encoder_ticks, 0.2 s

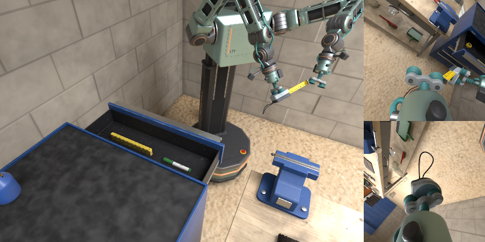R joints 151 -8 31 124 7 8 -70, 491 -5 238, 49 29 -82, -85 -5 -52, 0. L joints 128 45 60 121 40 -2 144, 541 140 285, 44 -46 -77, -49 -84 23, 40. Torso joints 702. Camera 1188 -669 824, -72 22 -66, 29 96 0
3765,1955,2404,3464,2129,2145,1248,0,3505,2563,2735,3423,2507,2028,3681,40,702

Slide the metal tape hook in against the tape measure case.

3767,1954,2404,3468,2130,2151,1251,0,3469,2505,2748,3422,2493,2078,3720,40,702
